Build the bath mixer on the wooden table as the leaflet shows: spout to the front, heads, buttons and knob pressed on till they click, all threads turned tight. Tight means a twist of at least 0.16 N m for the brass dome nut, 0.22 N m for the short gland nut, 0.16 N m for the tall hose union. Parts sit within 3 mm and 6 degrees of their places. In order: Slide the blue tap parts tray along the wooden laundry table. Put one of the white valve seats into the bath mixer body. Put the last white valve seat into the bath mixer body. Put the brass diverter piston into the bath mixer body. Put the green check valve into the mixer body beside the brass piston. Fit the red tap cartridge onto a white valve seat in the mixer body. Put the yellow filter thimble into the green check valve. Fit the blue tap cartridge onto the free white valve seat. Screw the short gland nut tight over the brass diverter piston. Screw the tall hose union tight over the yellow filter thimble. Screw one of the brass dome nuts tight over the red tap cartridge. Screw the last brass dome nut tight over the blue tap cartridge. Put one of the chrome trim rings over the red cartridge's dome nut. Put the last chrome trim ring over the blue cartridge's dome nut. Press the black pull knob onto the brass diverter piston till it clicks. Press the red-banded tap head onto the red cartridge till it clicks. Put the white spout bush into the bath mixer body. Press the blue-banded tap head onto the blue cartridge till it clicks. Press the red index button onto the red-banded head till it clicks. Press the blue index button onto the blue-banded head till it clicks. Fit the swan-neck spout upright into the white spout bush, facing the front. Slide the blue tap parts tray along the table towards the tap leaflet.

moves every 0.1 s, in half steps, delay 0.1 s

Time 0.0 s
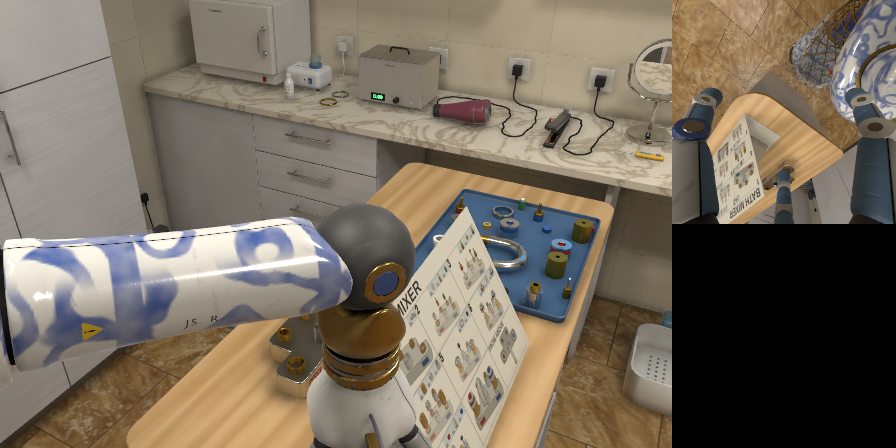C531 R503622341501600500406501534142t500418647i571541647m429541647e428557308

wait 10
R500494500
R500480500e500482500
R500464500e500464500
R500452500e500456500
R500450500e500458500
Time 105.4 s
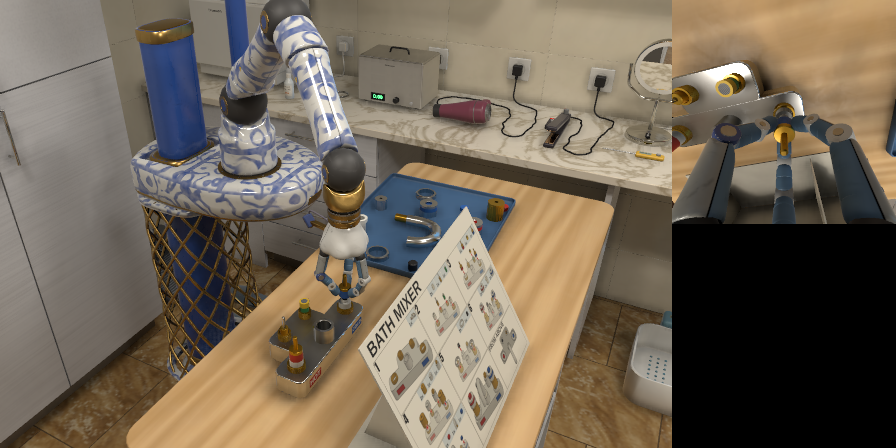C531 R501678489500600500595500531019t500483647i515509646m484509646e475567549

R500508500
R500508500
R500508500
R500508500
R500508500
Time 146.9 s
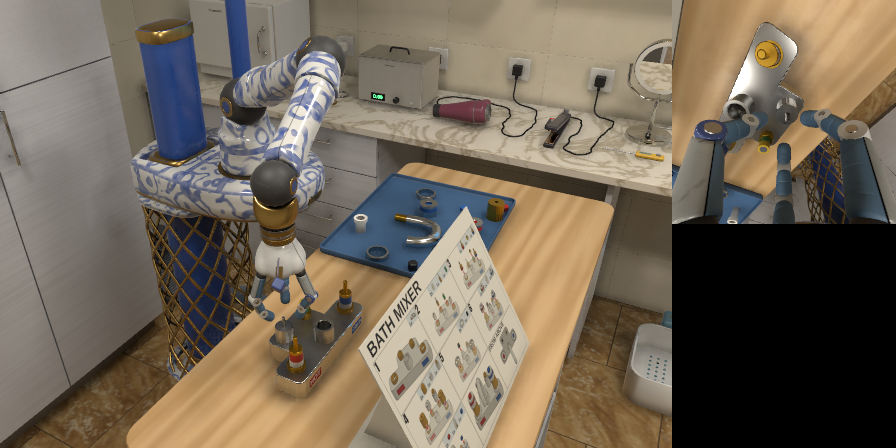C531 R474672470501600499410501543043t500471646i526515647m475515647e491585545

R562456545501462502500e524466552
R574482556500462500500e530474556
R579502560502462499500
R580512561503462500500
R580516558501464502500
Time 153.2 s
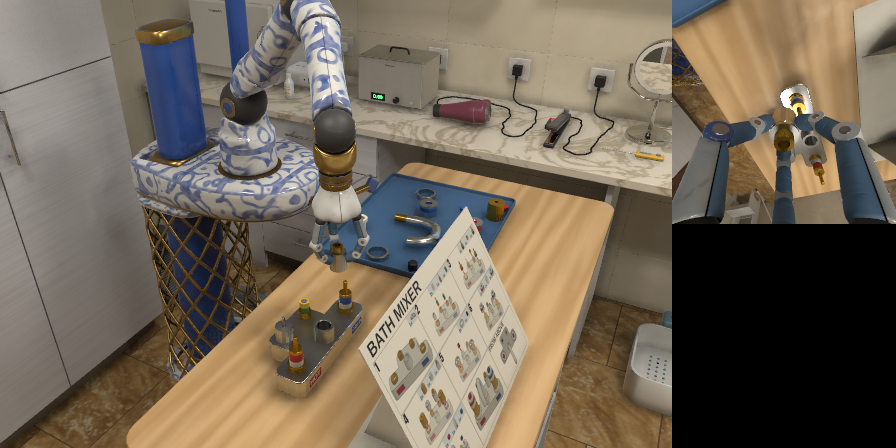C531 R495661493501600500523500403027t500478645i519511645m482510645e482560564

R436524462500466500500
R459542474498472501500e494520467
R479544486498480501500e504520476
R492534496
R497520500
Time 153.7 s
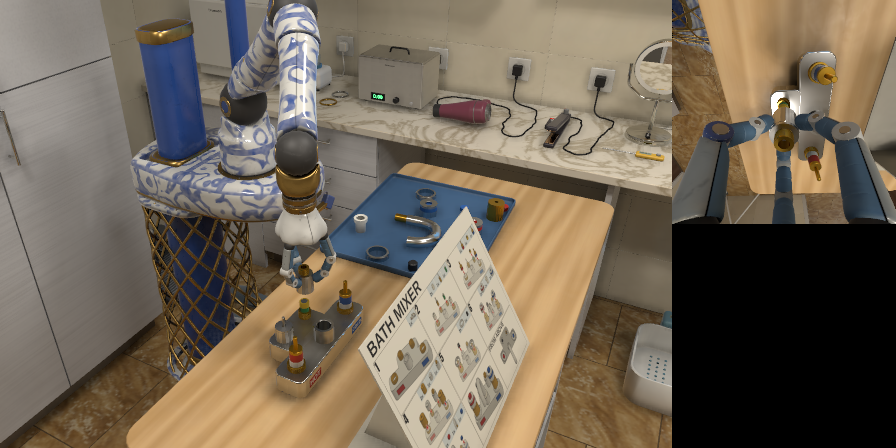C531 R481669484500600500549500413027t500478645i519511645m482510645e478564554

Rm526487484
hold
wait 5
R500500500
R499502498
R499504498
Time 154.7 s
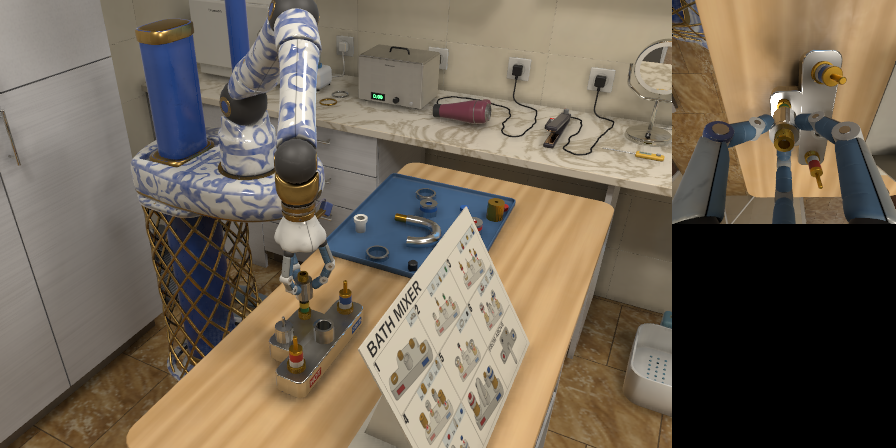C531 R481671484500600500550500413027t500478645i519511645m482510645e478565553

R497506500
R498506501
R500508500
R500510500
R500510500
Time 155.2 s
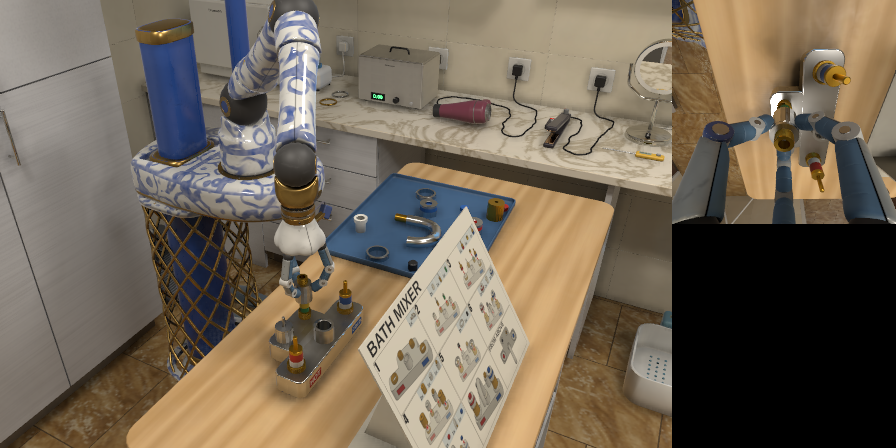C531 R481673484500600500550500413027t500478645i520511645m482510645e478566552

R500510500
R500510500
R500510500
R500510500
R500510500
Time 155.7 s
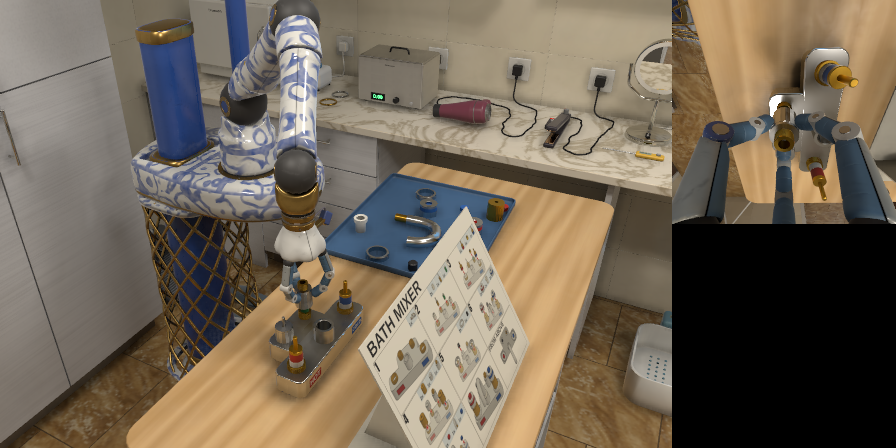C531 R481676484500600500550500413027t500478645i520511645m482510645e479567551

R500510500
R500510500
R500510500
R500510500
R498510501
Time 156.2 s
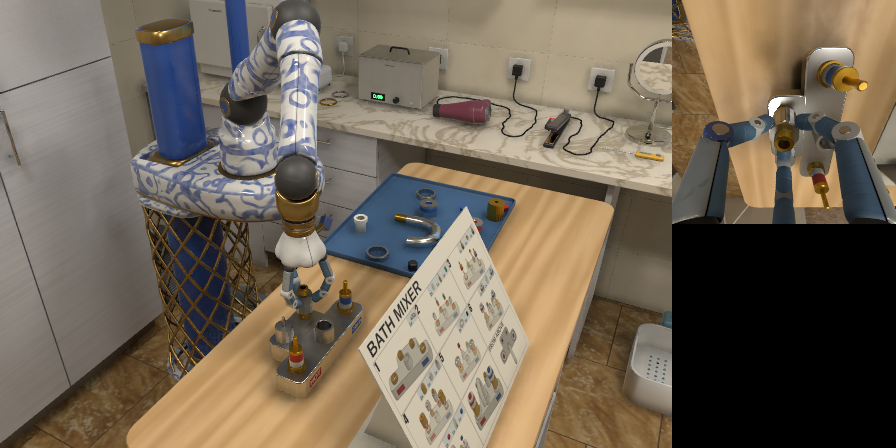C531 R481679484500600500550500413027t500478645i520511645m482510645e479569550

R498510501
R500510500
R500506500
R500502500
Rt500520489i474486484m525488485
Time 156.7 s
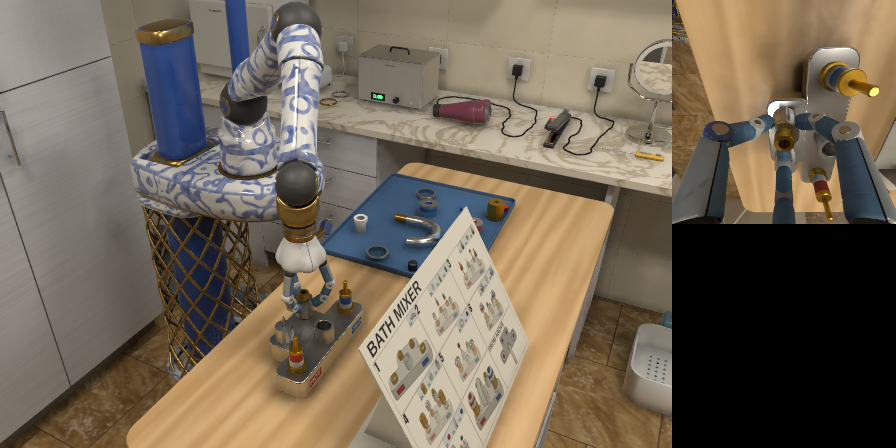C531 R481682484500600500550500413027t500478645i520511645m482510645e479570549

hold
hold
R500500500500544500500
R500500500500588500500
R501500502500606500500
R500500500500608500500
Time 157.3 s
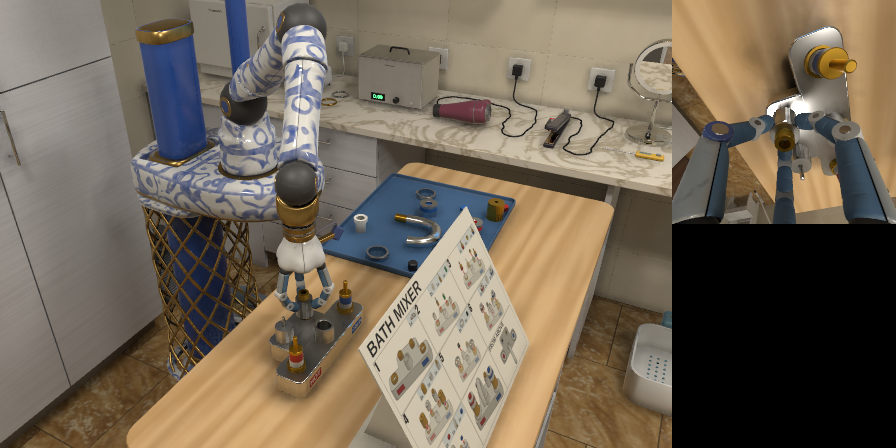C531 R481682484500600500511500401027t500479645i520511645m483511645e482571550

R500500500501608502500e539522510
R502500499501608502500
R502500499500610500500i473487484m524486485
R502500499500610500500
R502500499501608502500
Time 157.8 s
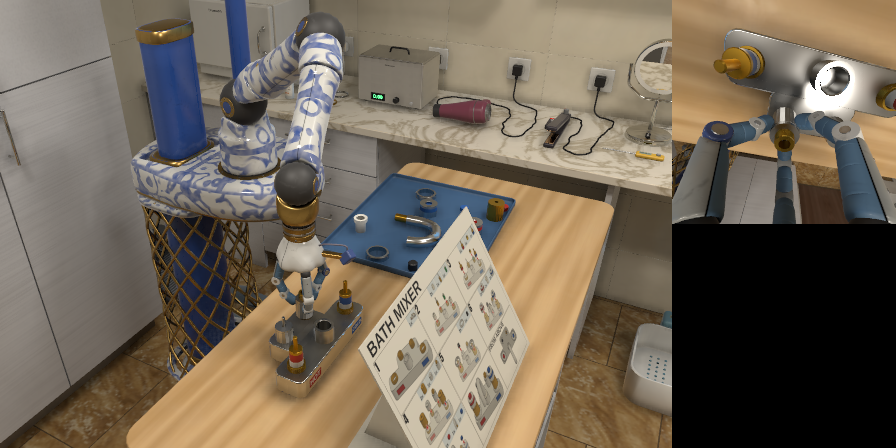C531 R481682485500600500422500438027t500479645i520511645m482511645e491575552

R502500499501608502500
R502500499498606501500e530526509
R502500499498606501500
R500500497500608500500
R500500497500610500500
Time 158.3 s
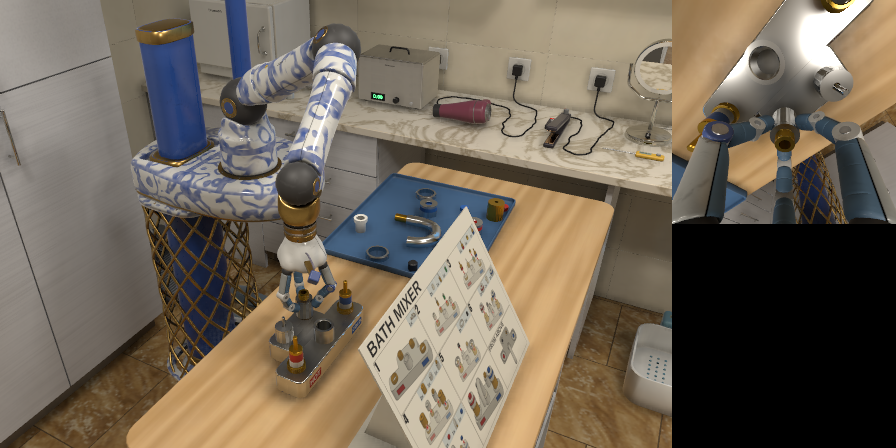C531 R481682485500600500405500532027t500479645i520511645m482511645e498582555

R500500497501608502500e525530506
R500500497501600502500
R500500497500564500500
hold
hold
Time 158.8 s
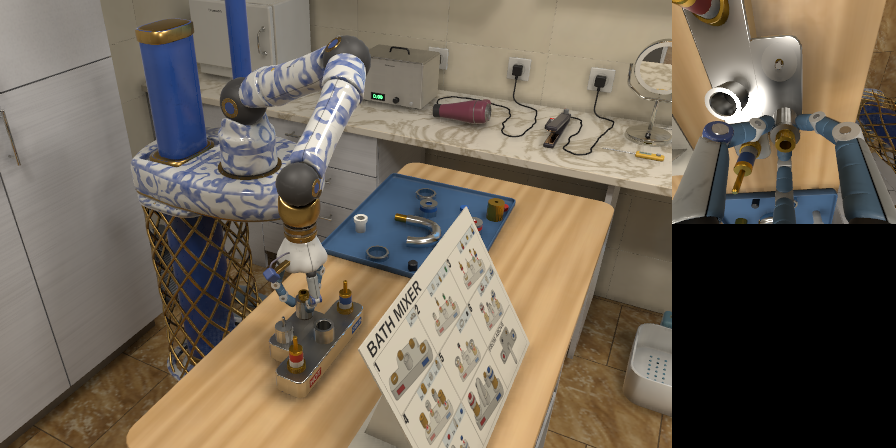C531 R481682484500600500456500590027t500480644i520512645m482511645e503588556

hold
R500500497500496500500t500510496i485492494m513492494
R500500497500490500500t500499500i499500500m501500500
R500500500500478500500i501500500m499500500
R500502500500462500500t500498500m499500500
R500502500499432498500t500498500i501499500m499501500
